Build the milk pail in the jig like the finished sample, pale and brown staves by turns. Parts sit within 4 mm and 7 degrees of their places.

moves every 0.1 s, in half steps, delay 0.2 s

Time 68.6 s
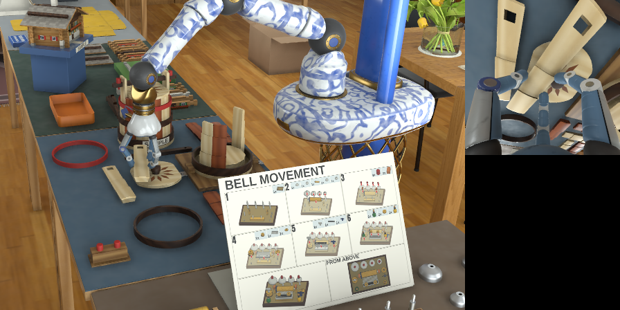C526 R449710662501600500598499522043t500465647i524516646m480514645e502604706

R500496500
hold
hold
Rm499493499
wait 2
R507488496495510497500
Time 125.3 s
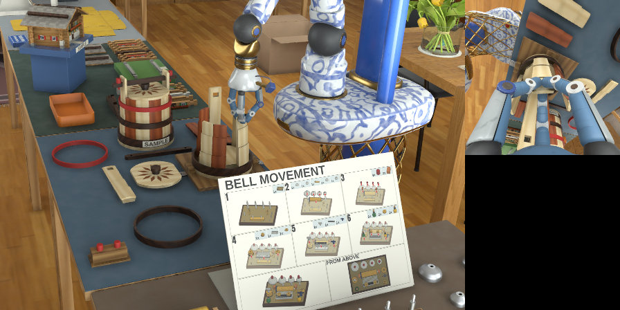C526 R515677665502600501403502477006t500490644i507503644m487507646e559557703

R422486415501602498500
R416490435499606498500t499505498i492505498m514489491
R416492464499608498500e472544441
R419496493501610498500e472540456
R427500522502610499500
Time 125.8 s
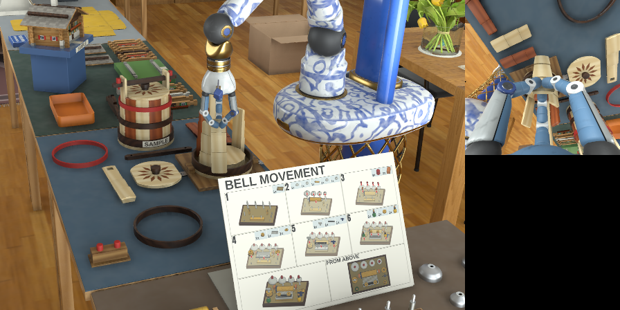C526 R497672644505600500419503558006t500490644i507503644m486507646e552567687

R438502550502608499500
R454502576504608499500
R469506601505606496500t500506497i492496495m514492493
R487508612505598496500
R503508616504586499500
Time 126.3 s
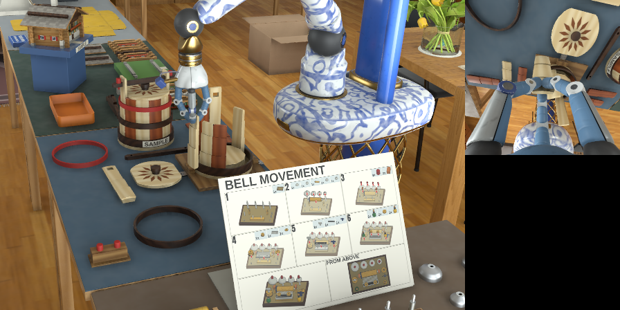C526 R481673655506600499503501600006t500490645i507503644m486507646e546573680

R513506599504568499500
R512504569504544499500i492499496m514492492
R508502539504524499500
hold
Ri491500496m513491492
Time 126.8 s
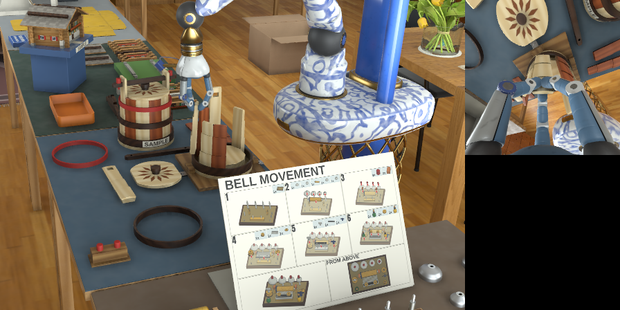C526 R482674679507600498560498580006t500490645i507501643m487508646e547569686

hold
hold
hold
R502502508501500498500
R504504513501502496500
R505508517501502496500i491501496m513490492
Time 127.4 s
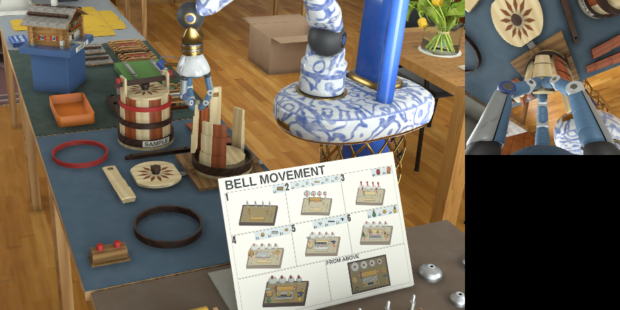C526 R482674680507600498562497578006t500490645i507502643m487508646e547569686

R507512517501502496500
R505516511
R502520506
R501526502
R500530500
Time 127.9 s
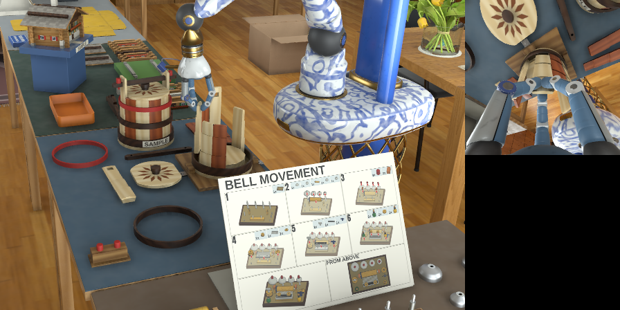C526 R484677683510599499563494577006t500490645i507502643m486507646e545569686

R500526500
R500518500
R500508500i491502496m513489492
hold
R500500500
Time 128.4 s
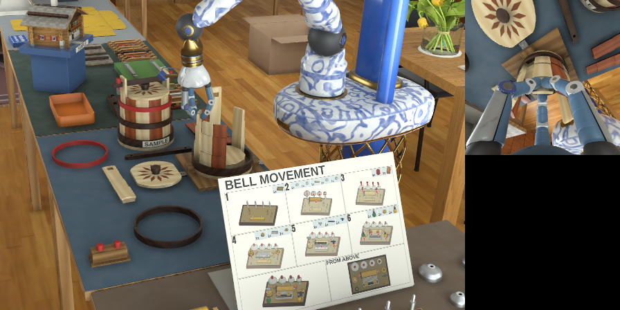C526 R484684684511599499563494577006t500490645i507502643m486507646e543572684

hold
Rt500504497i494500497m510492494
Rt500501499i498501499m504497498
Rt500499500i501500500m499500500
Rt500499500i501501500m499501500
Rt500498500i502501500m499501500
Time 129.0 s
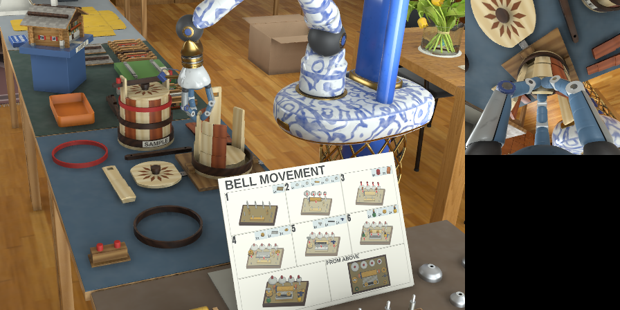C526 R484684683510599499563494577007t500489644i507502643m485507647e542572684

Rt500498500i502502500m499501499
Rt500494501i506505501m496502500
R500500500t500492501i508506502m496503500
Rt500493501i508506502m497502500
Rt500495501i506505502m499501500
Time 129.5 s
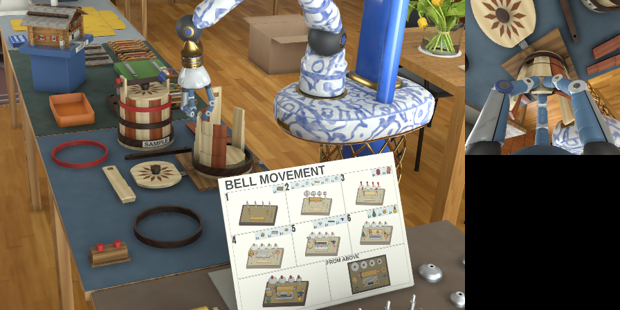C526 R484684683510599499563494577016t500485645i511505644m482509647e542572684

R500498500
R500492500
R500482500500496500500
R501470498498484501500m501500500
R505460494496466501500t500496501i503502501m498502500
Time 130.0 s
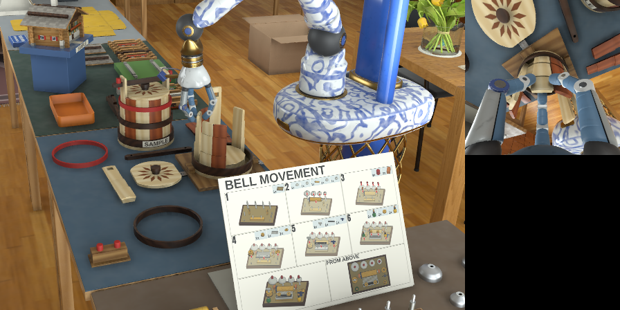C526 R484683683510599499563494578027t500479646i518510646m480511647e543572684

R509460489494442502500t500491501i508505501m493504500
R516466483494420502500t500486500i512507500m488507500
R525476472494404502500t500483500i515509500m485509500
R532482461492396502500i512507500
R542488452492394502500
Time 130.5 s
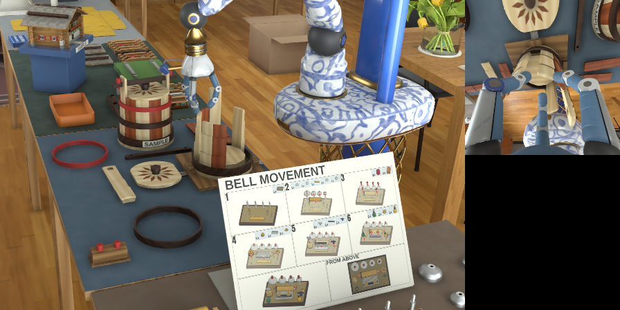C526 R486674681509600499520499598047t500468647i527515647m473515647e547566690

R549494446492394500500
R556500435492394500500
R561504430492394500500
R567510424494394502500
R570514421494394502500
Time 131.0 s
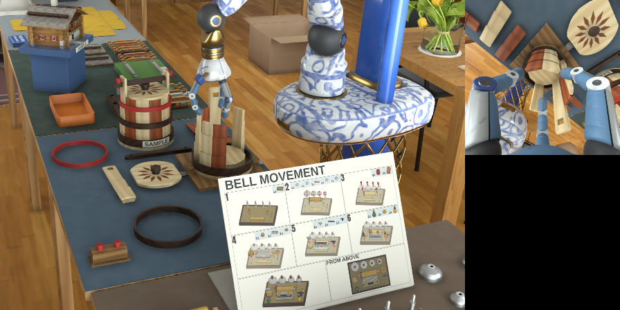C526 R498672667508600500431505572068t500458647i536521647m464521647e552562695

R574520418494394502500
R575524415494392500500e513510473
R575528415494394500500e511514466
R574532413494394502500
R574538418494394502500
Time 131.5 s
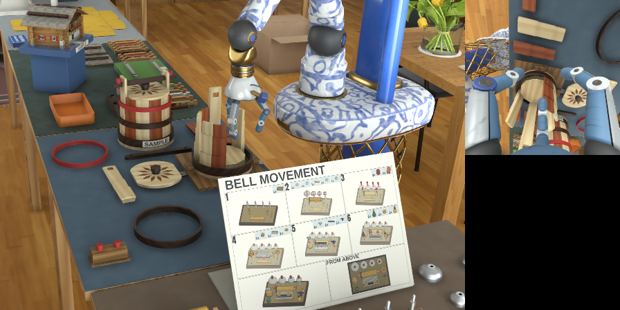C526 R517677646506600502401506484068t500458647i536521647m464521647e556562692

R572540420496394501500
R567544424496394501500
R562548427496394501500
R556554435496394501500
R552556443496394501500
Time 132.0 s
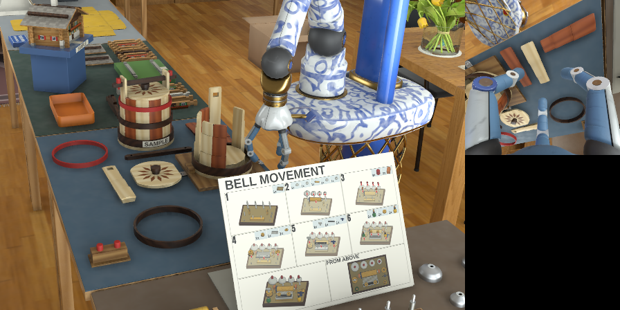C526 R535688625503600502457503410068t500458647i536521647m464521647e557569680

R542560452498394501500
R536562460498394501500
R526562469498402501500
R517554480498414501500
R509540489498436501500
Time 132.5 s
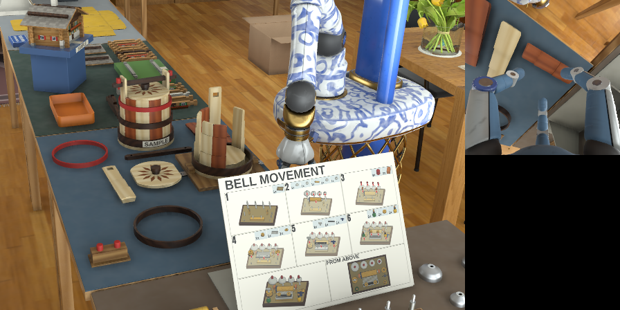C526 R547704612501600502549502413068t500458647i536521647m464521647e553581668

R505526494498460501500
R502512499498480501500
hold
hold
hold
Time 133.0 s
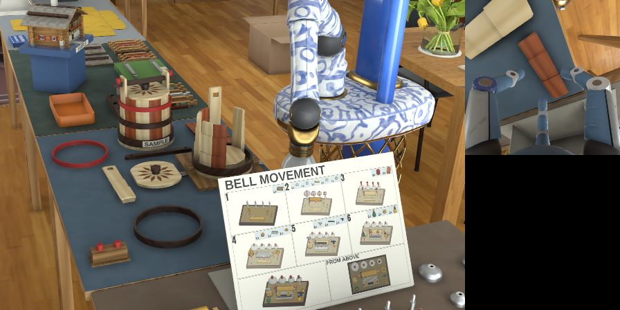C526 R549711610500600501581501441068t500458647i536521647m464521647e550588664

hold
R500506500
R500514500
R499526498
R498532499
R498534501
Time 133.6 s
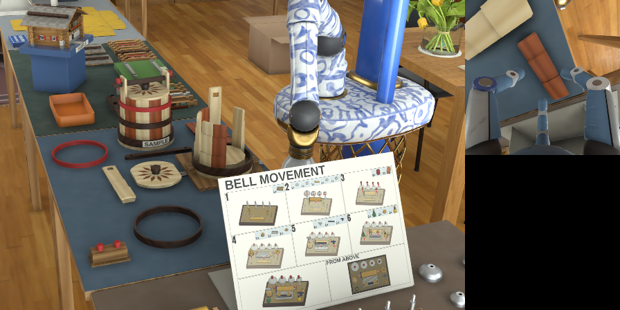C526 R549713610500600501581501441068t500458647i536521647m464521647e550589663

R500530500
R502522499
R500512500
R500506500
hold
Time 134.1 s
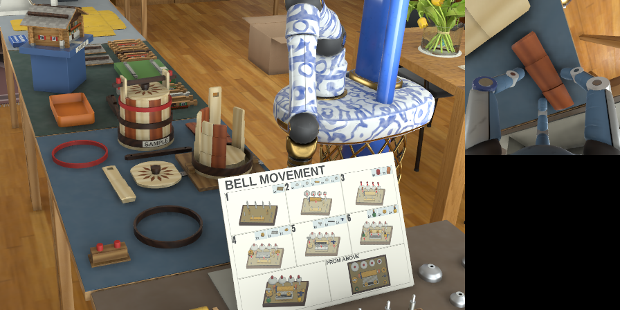C526 R549721609500600501581501441068t500458647i536521647m464521647e549594660

hold
Rt500504500i497499500m503498500
Rt500509500i492496500m507495500
Rt500506500i495497500m505497500
Rt500505499i494496499m506496499
Rt500508498i489493497m511494497
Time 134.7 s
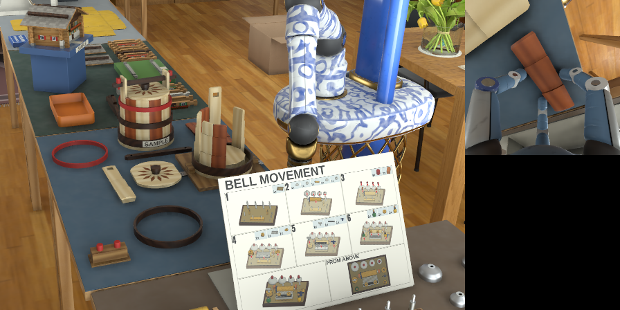C526 R549721609500600501581501441059t500464647i533519647m467519647e549595660

Rt500512496i484491495m515492495
hold
Rt500510497i483490494m512495496
Ri483489494m510499498
Rt500507498
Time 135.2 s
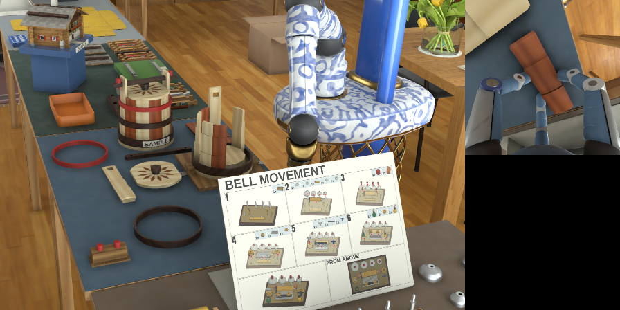C526 R549722609500600501581501441044t500472645i530518646m475511644e549595659

Ri484489495m509502498
R500498500t500505499
R501492502501500502500m510503498
R499484502503500503500
R498470507511498509500
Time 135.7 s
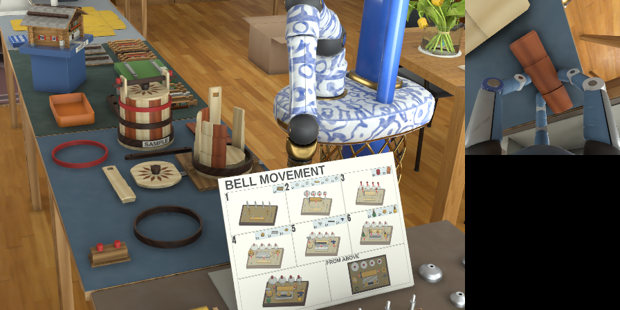C526 R549721609500600501581501441043t500473645i531518647m477510645e549595659

R494456514520494519500
R486444531532490530500
R476438551542486537500i483489494m509503498
R463436573550486542500
R454440591552486543500
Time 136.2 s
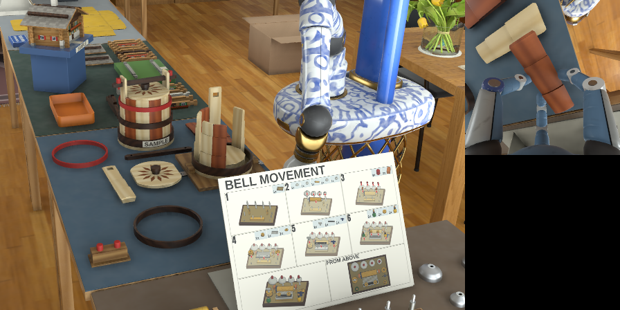C526 R546711615483597518582524447043t500473645i531518647m477511645e557591659

R447444603552486543500
R441450611554488542500m509504498
R438458614556490542500
R438466614558490539500t500506498i482491495m508497497
R442476607559492539500e528550467
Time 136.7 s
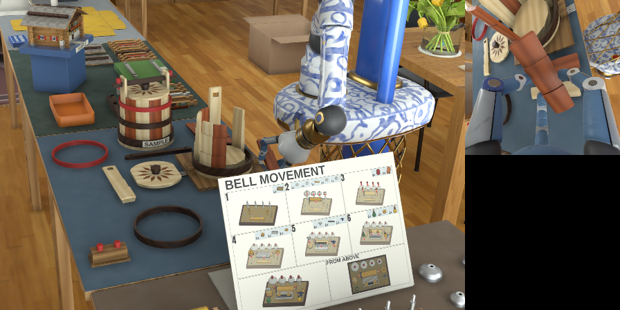C526 R532696641448568551569569478043t500473645i532517647m478511645e569588659

R447486597559494539500
R458496577557496537500i484489494m509499497
R469502557551496533500
R479506535538498524500m509502497
R489506518525498515500
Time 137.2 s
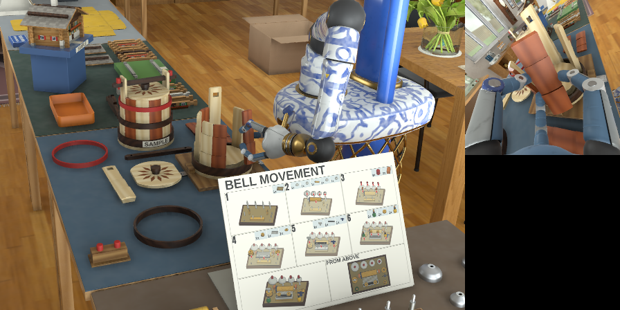C526 R518690665430517570543588522042t500473645i530518647m477509644e574602651

R496504507513500509500
Ri485488495m509502498
hold
hold
hold
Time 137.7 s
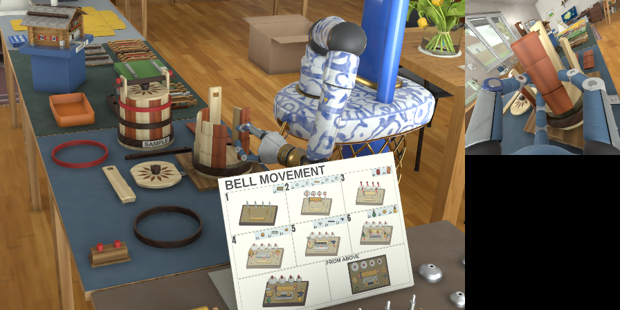C526 R516691668429498570534587536042t500473645i531518647m478509644e576614646

R498504501503500497500
R498508501505500496500
R498512501508500498500
R500516500506500498500i484488494m508503498
R500520500
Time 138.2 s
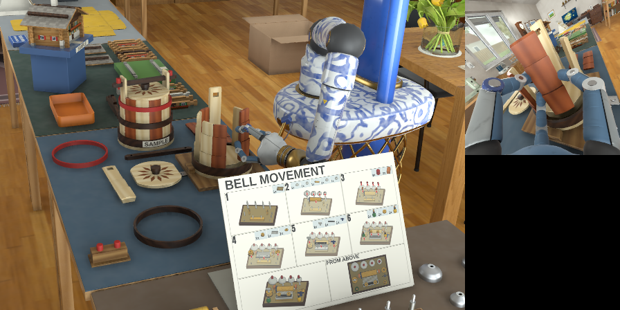C526 R516692668429498570535585538042t500473645i531517647m478509644e575615646

R500522500
R500526500i483491494m507499498
R500528500
R500524500
R500516500
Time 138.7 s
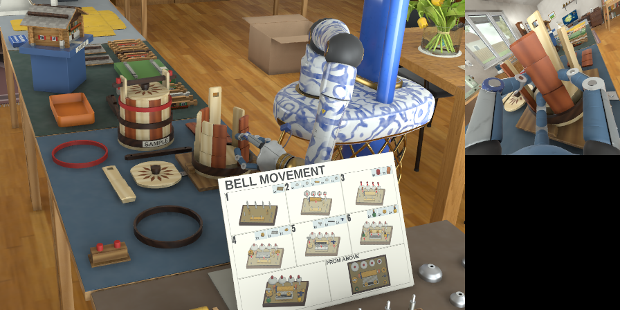C526 R516698668429496570536584540041t500473645i531518647m478509644e575621645

R500508500
Ri485489495m509501498
hold
hold
Rt500503499i492494498m505501499
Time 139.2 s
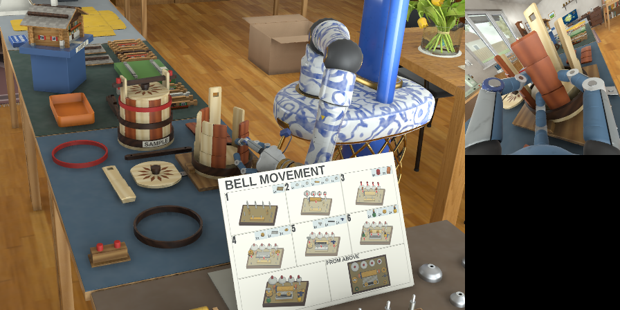C526 R516701668429497570536584540041t500473645i530518647m478509644e575625644

Rt500499500i499500500m499500500
Ri500501500
Rt500498500i501501500m498501500
Rt500498500i501501500m498502500
Rt500497500i502501500m497502500
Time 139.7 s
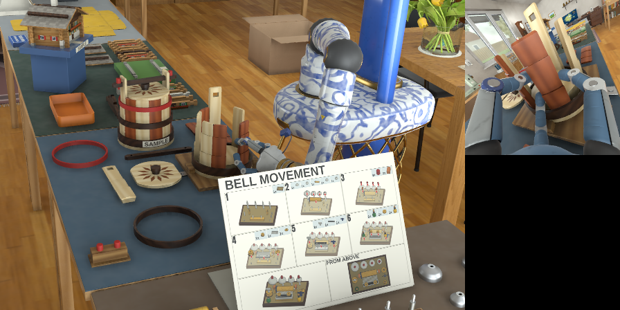C526 R516701668429497570536584540044t500472645i532519647m476508645e575625644

Rt500489501i507503499m490508501
Rt500484501i511505499m486512502
Rt500485501i509504500m487511502
Ri504502500m490509501
Ri499500500m489510501
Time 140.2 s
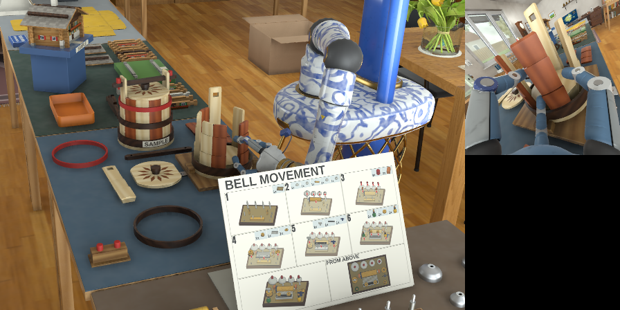C526 R516701668429496570536584540065t500459646i540523647m468515646e575625644

Rm489511501
Rm487513500
R498504501m487514500
Rm486515500
Rm485516499
R501506498m484517499
R507506494m483518499
R515500487498502499500m484518499
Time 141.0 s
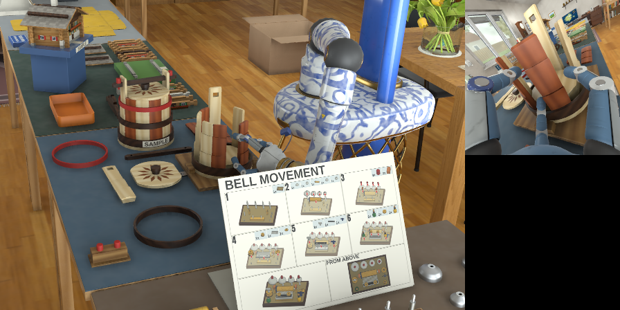C526 R516700668429497570535585540073t500453647i541524647m465518646e575624644

R525492478488502501500m487517499
R535476469467504508500t500506500i495497500m505500501
R540456465443506513500t500511500i490494500m509494500
R535440469422512519500t500512500i490494500m509491500
R525434478408520521500t500512500i490494500m508493500
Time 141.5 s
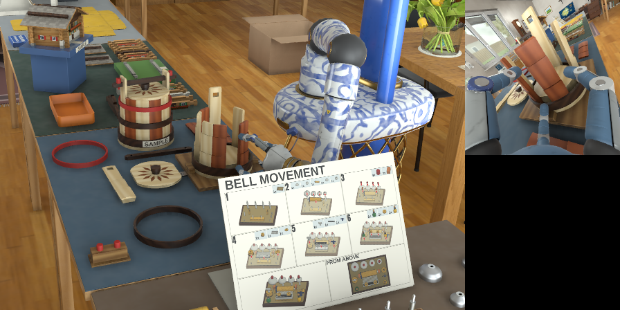C526 R521698664430503571534590529084t500454647i540523647m451533646e577620645

R514434490402530521500t500512500i489494500m509493500
R502440501404538520500t500505500i494496500m510493500
R493446511407546517500t500505500i495497500m510494500
R485454519410554514500i497498500m511494500
R479462527413562509500t500504499i496498499m502499499
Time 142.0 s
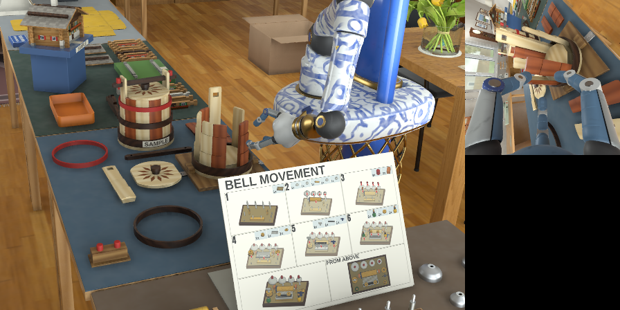C526 R527684659439547564513586450047t500472647i525515647m467519647e580586660

R474470531418568504500t500508498i491494497m506497498
R472476531425572499500t500501500i499500500m503498500
R472482531429578494500t500501500i497498499m505497499
R474490531436582488500t500496501i504502501m502499501
R475498528440586482500
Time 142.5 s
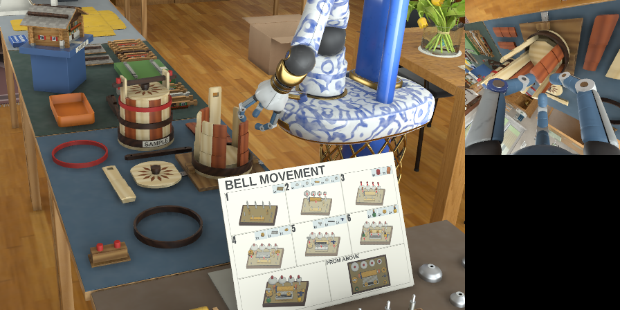C526 R522676665464584540464528411031t500478645i518510645m476514646e572562686

R480508523450580479500
R486518515461568480500
R492526509475548485500
R495532506485528490500e481510485
R499532502492512494500e486512479
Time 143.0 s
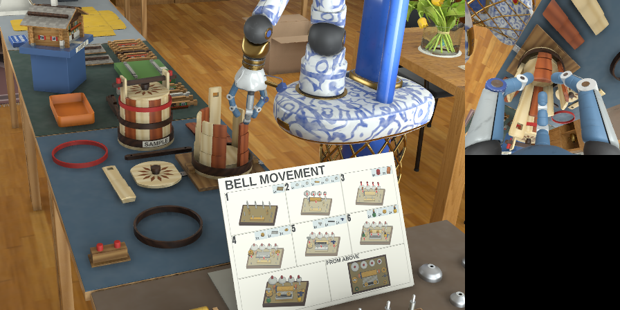C526 R518677670496600508413500451035t500475646i522512646m478513647e563556702

R500524500
R500512500500500500500t500505500i496498500m505497500
Rt500511500i491495500m509494500
Rt500512500i490495500m510494500
Rt500510500i490495500m507496500
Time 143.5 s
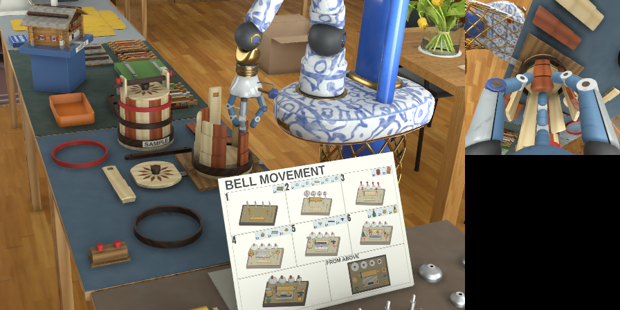C526 R517684670501600501407502463033t500475646i522512646m479513647e560558699

Rt500503499i496498498m505497498
Rt500506497i492495496m510494495
Rt500509495i489494493m515491491
Rt500509495
Ri491498496
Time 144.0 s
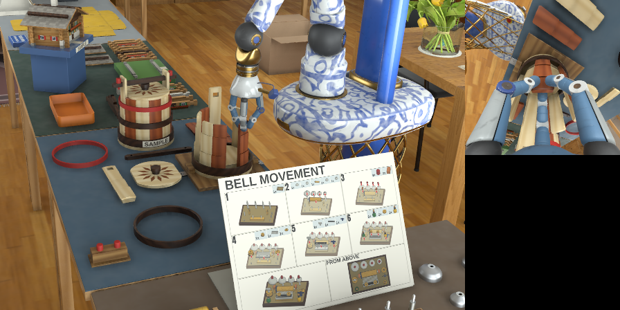C526 R517684670501600501407502463012t500487646i512506646m487507647e560558699

Ri493501497
Ri493502498m512490492
Rt500506497
hold
R500496500i493503498m512489492
R501490502
R499476498500504500500
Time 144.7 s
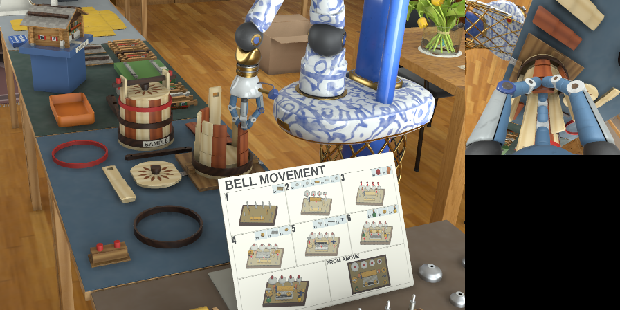C526 R517684670501600501407502463007t500489645i509503644m488508646e560558699

R498462492500508500500
R492444481501522498500i493504498m513489491
R484430467501542498500
R466428456501564498500
R447434449501582498500
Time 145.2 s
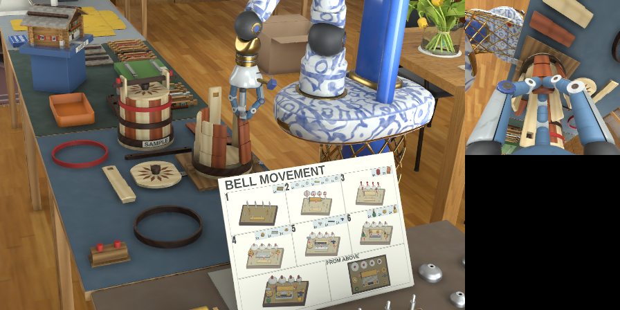C526 R516674668502600502403502474007t500489645i508503644m487507646e563556702

R430454454503594497500i494505498m513488491
R416478464504600499500
R409504483504602499500
R409524502504600499500
R414536521506600500500i493496496m515492492
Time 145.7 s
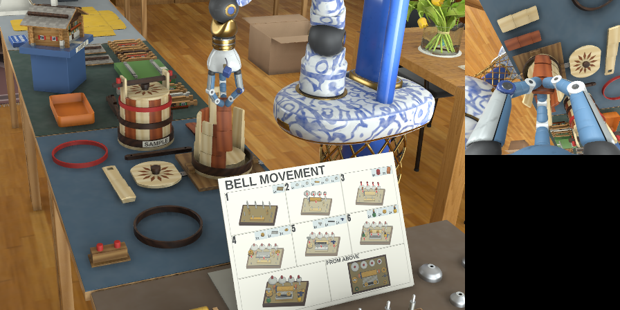C526 R500662657505600502413503550007t500490645i508504644m486507647e560560694

R426542539506602500500
R444540552504598501500
R464536561504588501500i493500496m514491492
R481526556504568501500e490516486
R494514542504546501500e499508490
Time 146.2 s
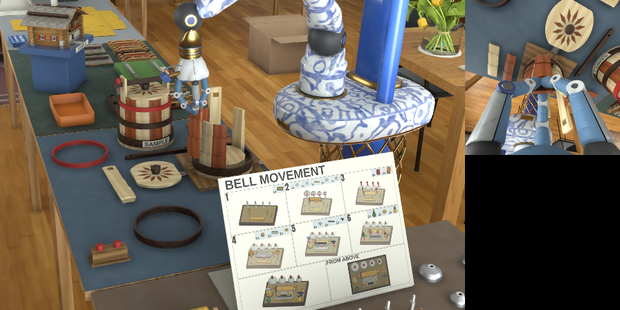C526 R481672665508600502484499599006t500490645i508501643m487508646e548571682

R499506525504526501500
R501502512502512501500t500506497i492502497m512490492
hold
hold
hold
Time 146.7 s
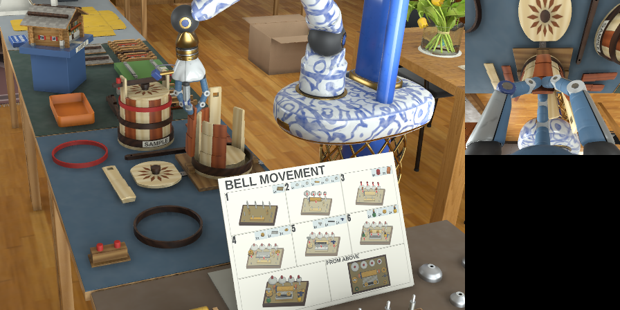C526 R480675672508600502515496599006t500490645i508502643m487508646e546573680

hold
R506502500499500498500
R513504500i491503497m512489492
R520506504499502496500
R525508505499502496500
R518510505499502496500
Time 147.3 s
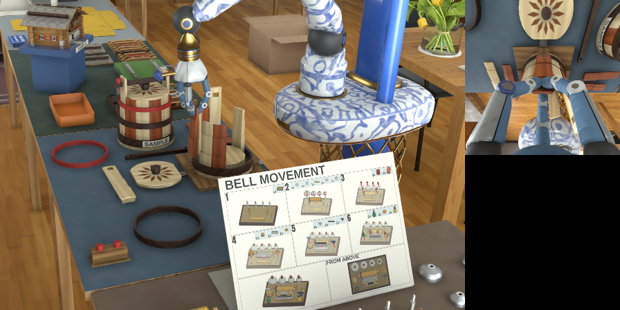C526 R482675672509600502515496599006t500490644i508502643m487507647e547573680

R512512505
R505516503
R502520501
R501526502
R500528500
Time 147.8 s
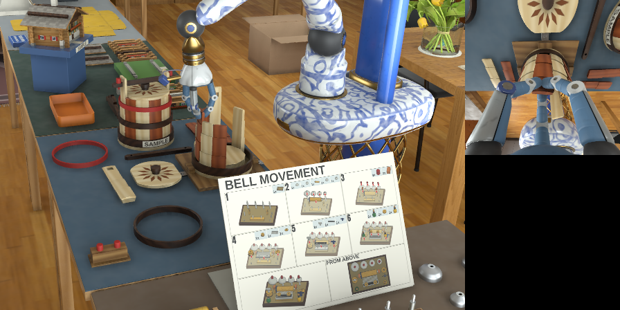C526 R485679673511599501516497599006t500490644i507503643m486507647e547572680

R500524500
R500516500i492504497
R500508500
hold
hold
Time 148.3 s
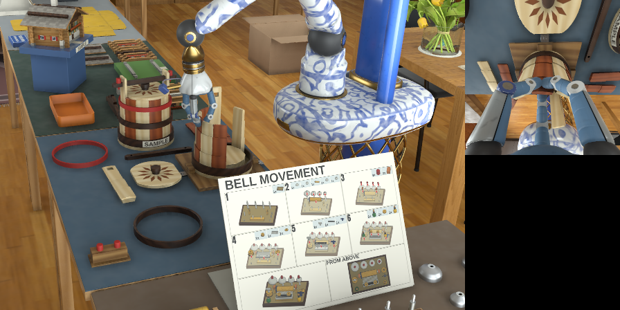C526 R485684674511599501516497599006t500490644i507503643m486507647e545575679

Rt500504498i494503499m510491494
Rt500501499i498501499m504497498
Rt500499500i501500500m499500500
Rt500499500i501501500m499501500
Rt500498500i502501500m499501500
Rt500497500i503502500m498501499
Rt500492500i506504501m496502499
Rt500492501i507505502
Rt500493502i507505503m498502500
Rt500496502i505504503
